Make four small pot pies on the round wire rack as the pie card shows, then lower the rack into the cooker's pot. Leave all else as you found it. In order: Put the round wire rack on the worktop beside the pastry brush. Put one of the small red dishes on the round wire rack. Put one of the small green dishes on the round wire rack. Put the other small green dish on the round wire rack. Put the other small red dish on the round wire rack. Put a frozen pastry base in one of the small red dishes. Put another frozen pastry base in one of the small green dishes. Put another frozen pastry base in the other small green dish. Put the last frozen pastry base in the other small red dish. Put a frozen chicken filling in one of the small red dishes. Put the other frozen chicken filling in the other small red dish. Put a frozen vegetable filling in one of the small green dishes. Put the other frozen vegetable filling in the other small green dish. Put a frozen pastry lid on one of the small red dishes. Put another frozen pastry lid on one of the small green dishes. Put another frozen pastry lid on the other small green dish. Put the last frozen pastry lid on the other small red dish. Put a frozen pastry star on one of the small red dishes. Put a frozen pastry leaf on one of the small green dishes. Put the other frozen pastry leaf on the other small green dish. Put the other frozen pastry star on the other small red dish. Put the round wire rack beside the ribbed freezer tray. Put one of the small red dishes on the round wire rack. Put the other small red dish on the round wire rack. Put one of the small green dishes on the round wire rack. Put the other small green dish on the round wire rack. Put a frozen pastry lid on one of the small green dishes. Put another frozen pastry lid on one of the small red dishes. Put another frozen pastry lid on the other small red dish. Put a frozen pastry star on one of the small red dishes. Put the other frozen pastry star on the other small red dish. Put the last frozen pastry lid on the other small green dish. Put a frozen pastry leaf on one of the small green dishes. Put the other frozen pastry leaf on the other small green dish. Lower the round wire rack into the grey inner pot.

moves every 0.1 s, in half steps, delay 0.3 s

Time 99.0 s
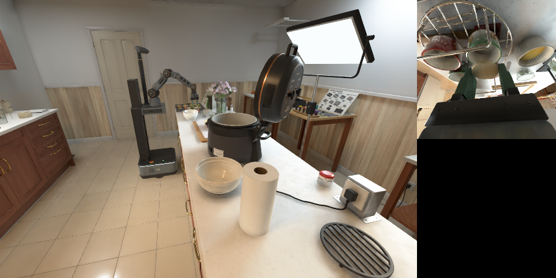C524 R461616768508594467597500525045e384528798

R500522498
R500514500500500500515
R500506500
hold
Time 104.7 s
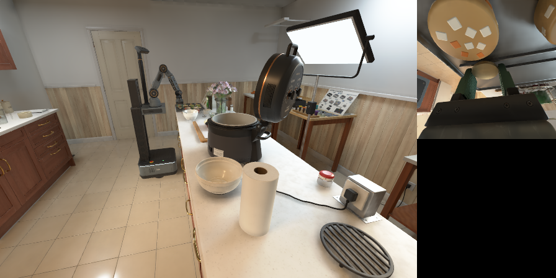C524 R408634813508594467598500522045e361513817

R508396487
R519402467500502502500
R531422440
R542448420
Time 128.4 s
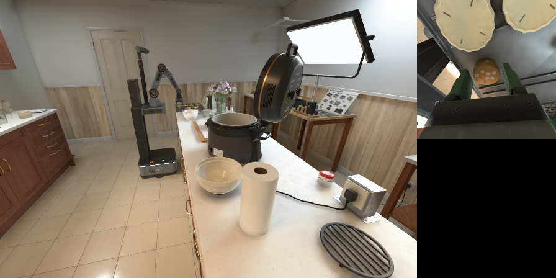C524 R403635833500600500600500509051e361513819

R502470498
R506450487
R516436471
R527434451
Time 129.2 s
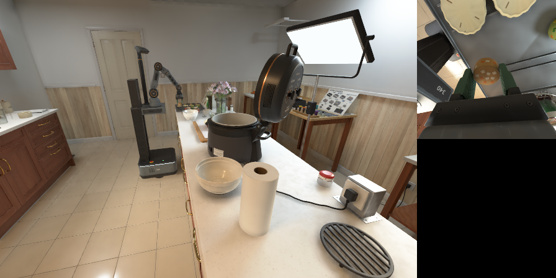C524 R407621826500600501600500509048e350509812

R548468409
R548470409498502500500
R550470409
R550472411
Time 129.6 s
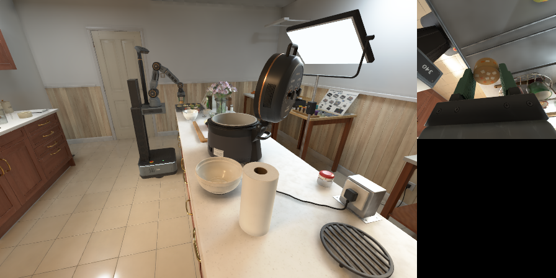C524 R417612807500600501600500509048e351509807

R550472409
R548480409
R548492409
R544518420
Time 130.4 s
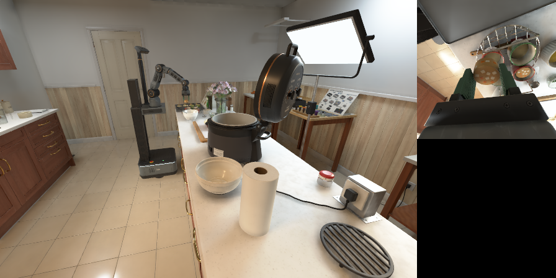C524 R437606770499600500600501508048e368517795

R500520500
hold
R500500502
hold
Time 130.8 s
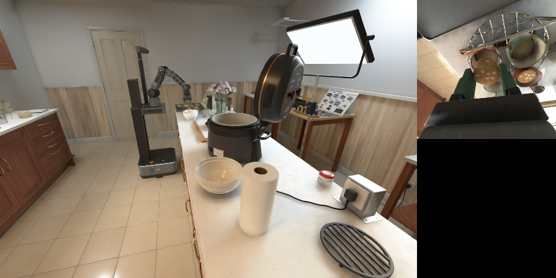C524 R439617767500600500600500508048e373520792

hold
R500508500
R498516500
R498524500
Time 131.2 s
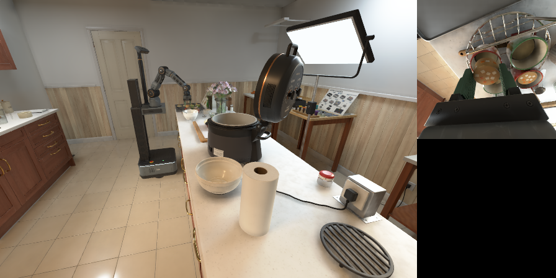C524 R439617767500600500600500508048e373520792

R500526500
R500522500
R500514500500500500510
R500506500500500498509
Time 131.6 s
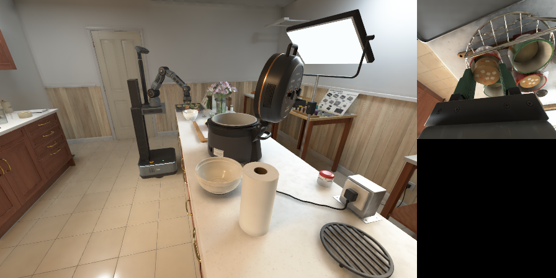C524 R438622767500600500600500508048e375522791

hold
hold
R500496500
R500476500
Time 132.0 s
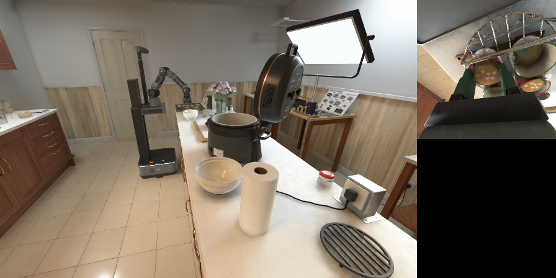C524 R438624767500600500600500508057e375522791

R501452506
R502432524
R504428548500500502506
R506448574
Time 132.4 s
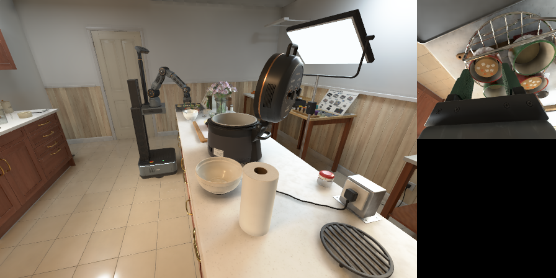C524 R439619767501600500600499508057e373520792

R509474594
R509498604
R509512604
R509524604
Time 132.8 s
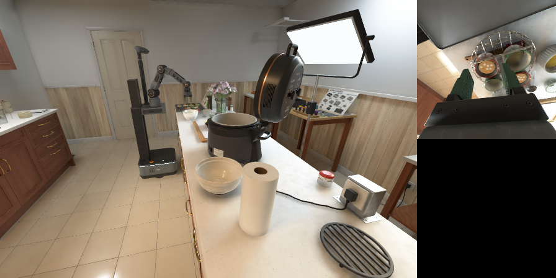C524 R440608782500600500600500508057e368516799

R510532602
R510534602
R510534602
R508534600502498500500
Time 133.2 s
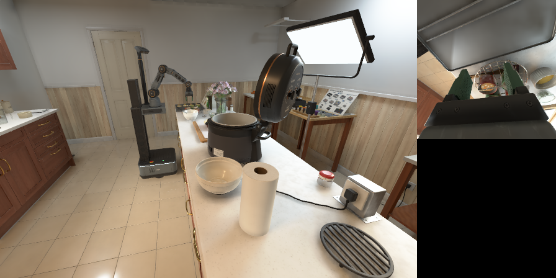C524 R442612804500600499600500508063e370517807

R508536600
R510534598
R509532592
R506528576
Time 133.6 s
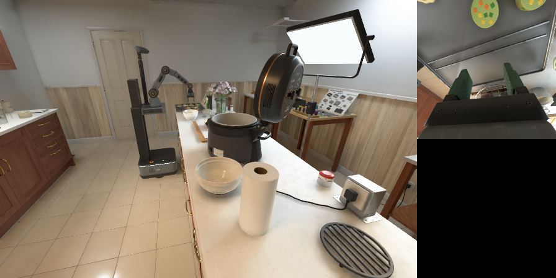C524 R444620825500600500600500508063e375521815

R505520556
R503510530
R502504510
R500500500
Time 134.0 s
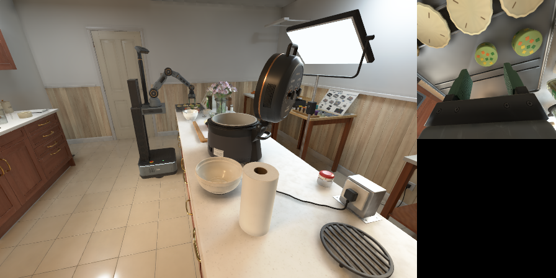C524 R446625841500600500600500508063e380525822

hold
R500502500
R500516498
R500532498
R500538498
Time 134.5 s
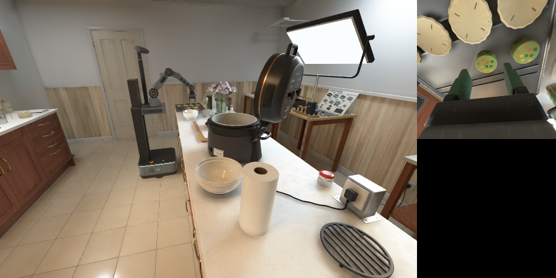C524 R446626843500600500600500508063e380526823

R500534500
R500526500
R500518500
hold
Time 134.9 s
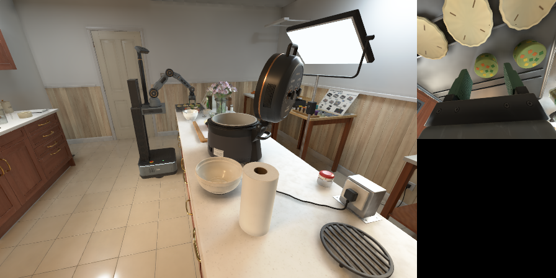C524 R446632842500600500600500508063e383528824

hold
R500500500500500498482
hold
hold
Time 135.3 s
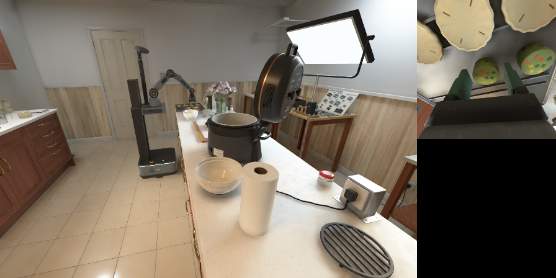C524 R446635842500600500600500508063e384530824

hold
hold
hold
hold
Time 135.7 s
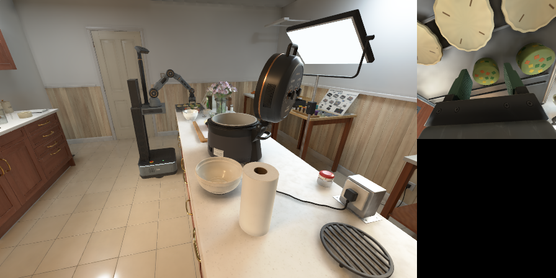C524 R446635842501600500600499508062e384529824

hold
R500496498
R500480498
R501462494
R504444477
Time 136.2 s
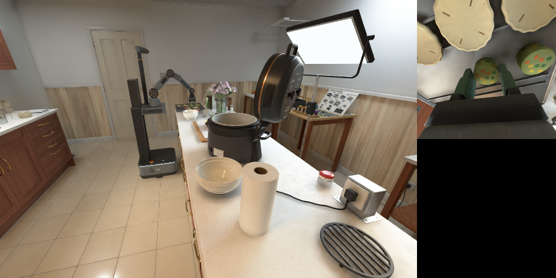C524 R446635842501600500600499508048e384529824

R509436454
R513438433
R517444420
R520450412
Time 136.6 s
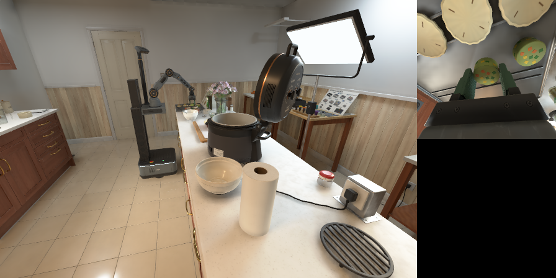C524 R446626839501600500600499508048e379525821

R520454408
R519458408
R519462406
R521464403
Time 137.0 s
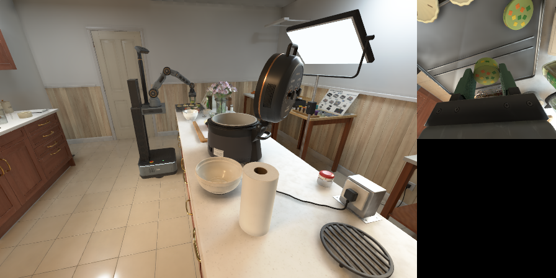C524 R450615822501600500600499508048e377521812

R521466403
R521474403498502500500
R521482401
R521496401
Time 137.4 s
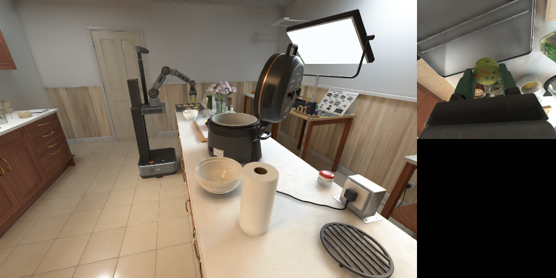C524 R454607802501600501600499508048e377521805

R519510404
R517536420500500500500
R513558441
R507562468
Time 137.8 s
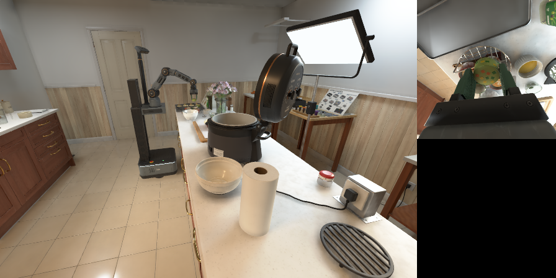C524 R458604781500600500600500508048e381525797

R504550489
R502528498
R500510500
hold
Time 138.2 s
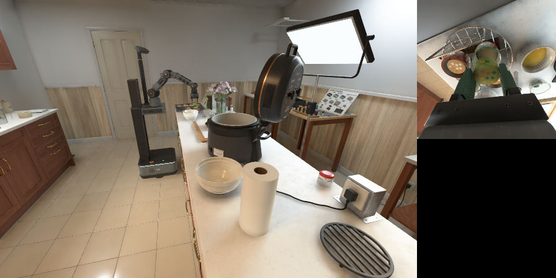C524 R460615770500600500600500508048e386531792

hold
hold
hold
R500508500
R500516500
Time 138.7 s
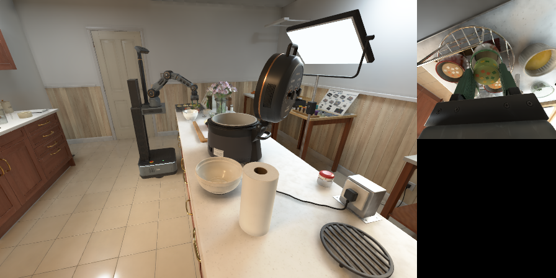C524 R460617770500600500600500508048e386532792

R500524500
R500526500
R498522500
R500516500500500500509
hold
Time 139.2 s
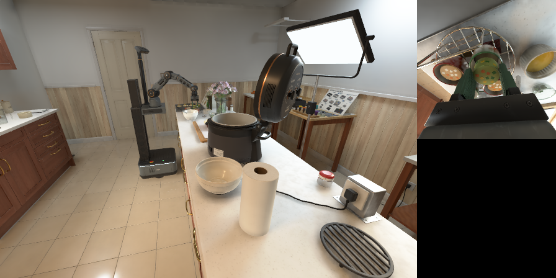C524 R460621770500600500600500508048e388533791

R500502500
hold
hold
hold
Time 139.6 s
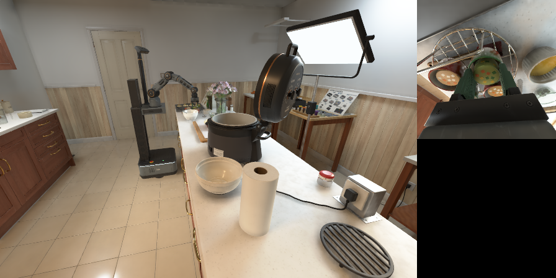C524 R460624770500600500600500508048e388534791

R500496500
R500474500
R501450504
R502430522
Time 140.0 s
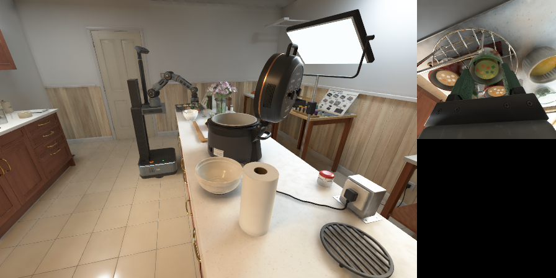C524 R460624770500600500600500508057e388534791

R503426544500500500506
R506450572
R507482594
R507510606
